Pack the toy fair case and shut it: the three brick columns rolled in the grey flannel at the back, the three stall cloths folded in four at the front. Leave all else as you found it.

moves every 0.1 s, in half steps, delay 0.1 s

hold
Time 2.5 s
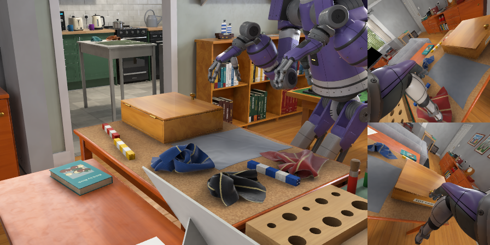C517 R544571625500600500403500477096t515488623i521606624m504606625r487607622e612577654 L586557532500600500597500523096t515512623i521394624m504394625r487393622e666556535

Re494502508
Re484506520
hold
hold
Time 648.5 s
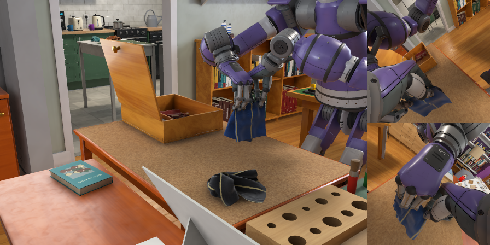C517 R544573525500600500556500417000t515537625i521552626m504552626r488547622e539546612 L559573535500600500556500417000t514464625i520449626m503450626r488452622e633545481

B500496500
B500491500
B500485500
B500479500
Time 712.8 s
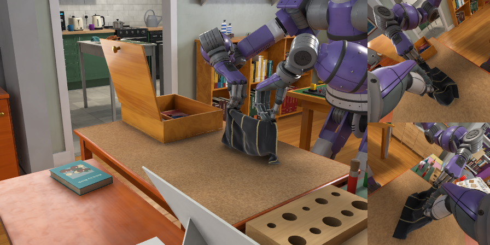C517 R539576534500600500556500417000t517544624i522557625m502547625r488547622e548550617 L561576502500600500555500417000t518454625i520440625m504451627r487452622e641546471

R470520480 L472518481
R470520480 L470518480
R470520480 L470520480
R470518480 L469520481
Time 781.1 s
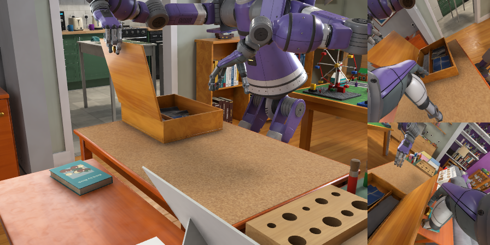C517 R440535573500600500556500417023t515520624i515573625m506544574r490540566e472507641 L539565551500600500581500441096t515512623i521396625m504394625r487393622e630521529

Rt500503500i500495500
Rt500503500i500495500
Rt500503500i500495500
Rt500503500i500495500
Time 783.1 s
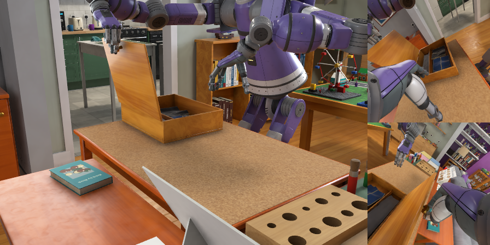C517 R440535573500600500556500417000t515537624i516554625m506543574r490540566e472507641 L539565551500600500581500441096t515512623i521396625m504394625r487393622e630521529

Rt501512495i502487495m500500497r500500497
Rt501509497m500500497
Rm500500497r500500497
Rt500498502i499502502m500500503r500500503
Rt501501501i500500501
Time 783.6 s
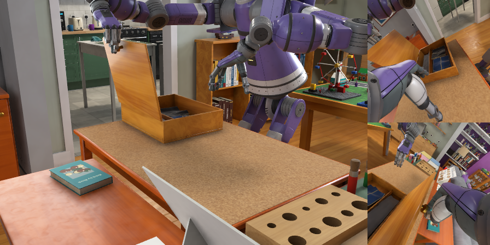C517 R440535573500600500556500417000t515540623i517550624m506544570r490540562e472507641 L539565551500600500581500441096t515512623i521396625m504394625r487393622e630521529

Rt500502501i500500501
hold
Rt501510496i502489496m500500498r500500499
Rt502515494i503483493m500500497r500500497
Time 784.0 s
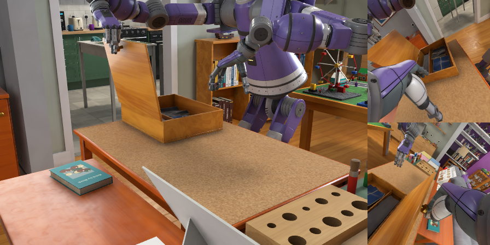C517 R440535573500600500556500417000t514540625i516553626m506543574r490540566e472507641 L539565551500600500581500441096t515512623i521396625m504394625r487393622e630521529

Rm500500497
Rt502517494i503483493m500500497r500500497
Rt503520492i504480491m500500497r500500497
Rt503522490i504477489m500500497r500500497
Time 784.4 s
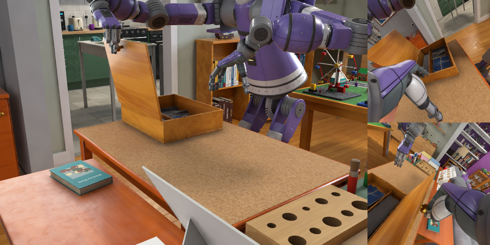C517 R440535573500600500555500417000t514541624i517550625m506544571r490540562e472507641 L539565551500600500581500441096t515512623i521396625m504394625r487393622e630521529

Rt504524489i505475487m500500497r500500497
Rt505527487i506472485m500500497r500501497
Rt504518492i504481491m500500497
Rt503509496i502490496m500500497r500501497
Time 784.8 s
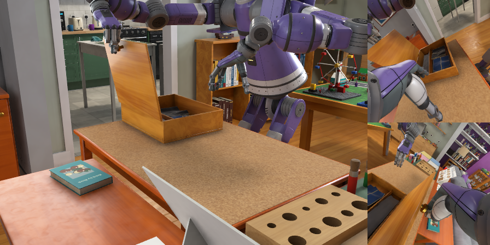C517 R440535573500600500555500417000t512542623i517549625m506544567r490541559e472507641 L539565551500600500581500441096t515512623i521396625m504394625r487393622e630521529

Rt503501499i501498499m500500497
Rt502501499i501498499m500501498r500501499
Ri501498499m500501501r500501501
Rm500500503r500500502
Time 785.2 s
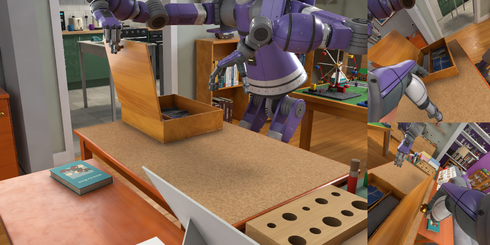C517 R440535573500600500555500417000t514540623i518551625m506544564r490542556e472507641 L539565551500600500581500441096t515512623i521396625m504394625r487393622e630521529

Rr500499503
Rm500500502
hold
Rm500500501r500500501
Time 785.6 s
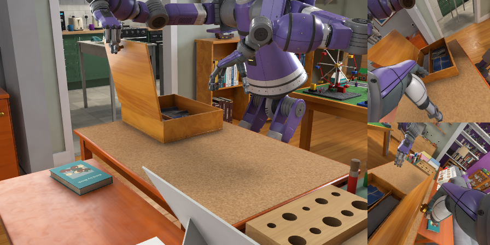C517 R440535573500600500555500417000t514540623i518551625m506544567r490541560e472507641 L539565551500600500581500441096t515512623i521396625m504394625r487393622e630521529

hold
hold
Rm500500501
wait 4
Rt501502499
R500500500501500498500t501497500i500503501m500500501r500500501
R500498500t501486501i499515502m500500504r500499504
R502498501502500497500t500478501i497524501m500500505r500499505
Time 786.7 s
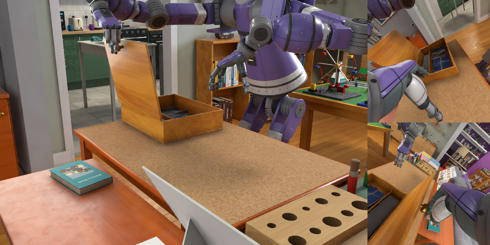C517 R440535573501600500556500417000t514536623i518555626m506544569r490541561e472506641 L539565551500600500581500441096t515512623i521396625m504394625r487393622e630521529

R501498503502500497500i497522500m500500505r500499505
R500498500502500497500t500488500i498513499
R500496500502500497500
R500498500504500498500t501499500
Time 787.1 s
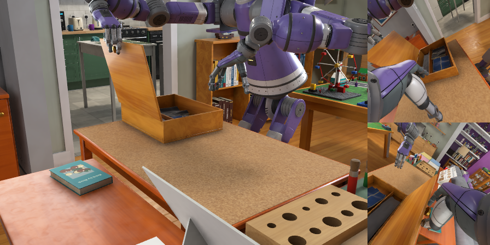C517 R440534573504600502555499417027t514517624i516576626m506544574r490540566e473503639 L539565551500600500581500441096t515512623i521396625m504394625r487393622e630521529

R500498500504498498500
R500498500i500499499
R502498501501500498500t500501500i499499499
R499498502501500498500
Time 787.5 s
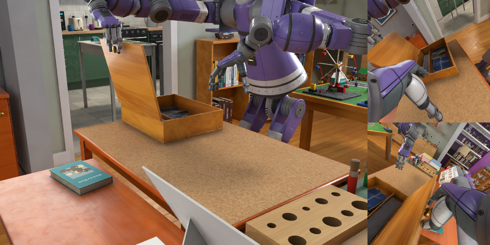C517 R440534573505600504556500417027t515518624i515575625m506544574r490540566e475500636 L539565551500600500581500441096t515512623i521396625m504394625r487393622e630521529

R499500502
hold
hold
hold
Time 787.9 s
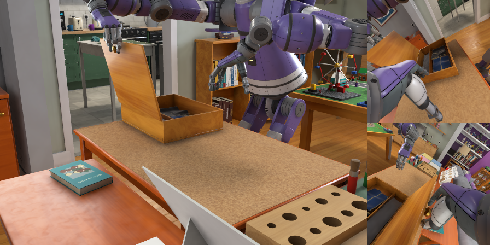C517 R440534574505600504556500417026t515518624i515575625m506544574r490540566e476499635 L539565551500600500581500441096t515512623i521396625m504394625r487393622e630521529

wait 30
Rt500505500i500496500
hold
Ri500496500
Rt500504500i500496500
Rt500504500i500496500
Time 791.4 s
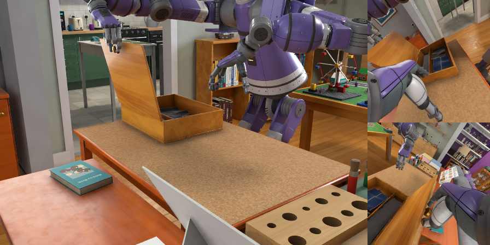C517 R440534574505600504556500417020t515523624i515572625m506544574r490540566e476499635 L539565551500600500581500441096t515512623i521396625m504394625r487393622e630521529

Ri500496500
Rt500504500i500496500
Rt500504500i500496500
Rt500504500i500496500
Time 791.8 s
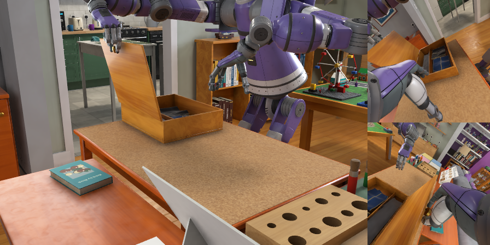C517 R440534574505600504556500417014t515527624i515567625m506544574r490540566e476499635 L539565551500600500581500441096t515512623i521396625m504394625r487393622e630521529

Rt500499500i500496500
Ri500496500
Ri500495500
Rt500505499i500497499r500500499
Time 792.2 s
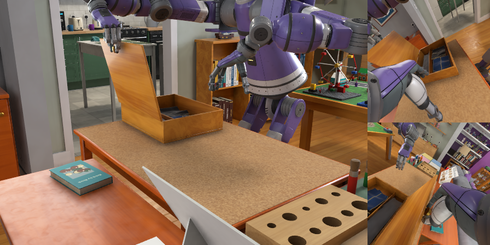C517 R440534574505600504556500417012t515526624i515563626m506544574r490540566e476499635 L539565551500600500581500441096t515512623i521396625m504394625r487393622e630521529

Rt501510498i501493498m500500497r500500497
Rt501513497i502491496
Rm500500497r500500497
Ri502490497m500500497r500500497
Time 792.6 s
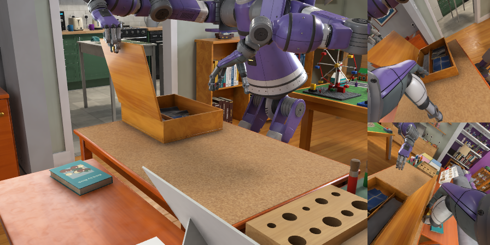C517 R440534574505600504556500417009t515529624i516562625m506544572r490540564e476499635 L539565551500600500581500441096t515512623i521396625m504394625r487393622e630521529

Rm500500497r500500497
Rm500500497r500500497
Ri501490497m500500497r500500497
hold
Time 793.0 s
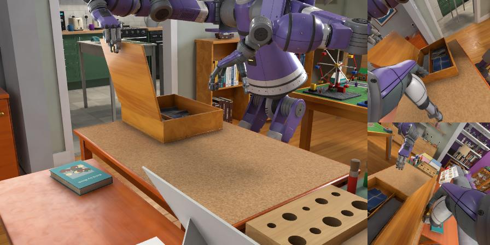C517 R440534574505600504556500417009t515529624i516562625m506544569r490540560e476499635 L539565551500600500581500441096t515512623i521396625m504394625r487393622e630521529

Rm500500497r500501497
hold
Rm500500497
Rm500500497r500501499
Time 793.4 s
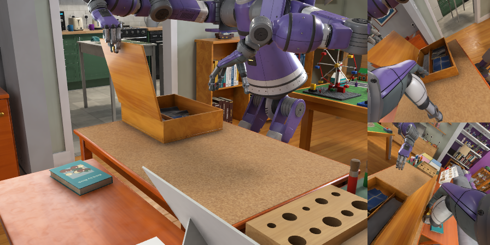C517 R440534574505600504556500417009t515529624i516562625m507544565r490541557e476499635 L539565551500600500581500441096t515512623i521396625m504394625r487393622e630521529

R501498498
R501496498
Rm500501499r499502499
hold
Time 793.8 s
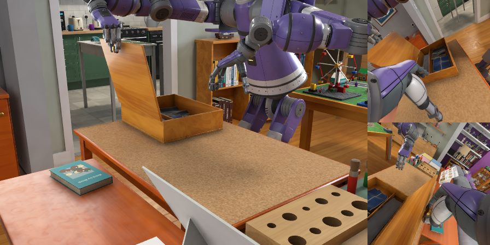C517 R440534574505600504556500417010t515529624i516562625m507545562r490543556e476498635 L539565551500600500581500441096t515512623i521396625m504394625r487393622e630521529

hold
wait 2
R506494502
R513492509499500502500t501517495i502485495m500500501r500499501
R522490517497502505500t502522493i503479492
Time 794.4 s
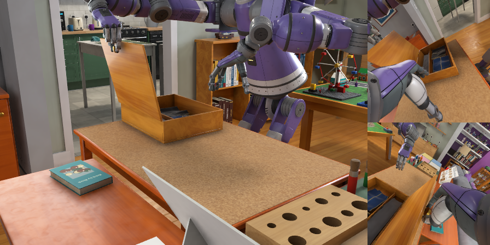C517 R441533574505600504556500417010t515529624i516562625m507545562r489543555e473503638 L539565551500600500581500441096t515512623i521396625m504394625r487393622e630521529

R532486524494502505500t502523493
R540486527493500507500
R545486531494500508500i504478492
R548484533494500508500
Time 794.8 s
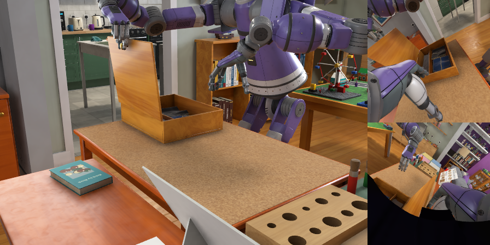C517 R448531579499600499556500417008t515530624i515562625m507545563r489543556e468516651 L539565551500600500581500441096t515512623i521396625m504394625r487393622e630521529

R553486536494500508500
R554490537494500505500
R554494537
R554498537499500502500
